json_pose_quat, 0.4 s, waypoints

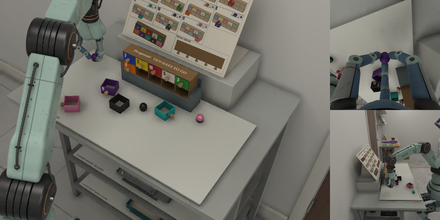R 497 300 883, 2 0 -100, 74 -67 1, 21, tips 0 -19 146, 16 9 146, -16 9 146. Base. Camera -250 -589 1732, 57 43 -70, 63 -78 3
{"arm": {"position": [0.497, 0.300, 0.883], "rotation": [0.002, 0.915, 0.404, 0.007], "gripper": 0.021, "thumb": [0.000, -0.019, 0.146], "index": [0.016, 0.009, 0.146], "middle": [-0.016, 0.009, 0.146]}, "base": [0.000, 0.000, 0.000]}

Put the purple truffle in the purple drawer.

{"arm": {"position": [0.455, 0.225, 0.881], "rotation": [0.000, 0.904, 0.427, 0.005], "gripper": 0.006, "thumb": [0.000, -0.014, 0.144], "index": [0.011, 0.006, 0.144], "middle": [-0.010, 0.005, 0.143]}}
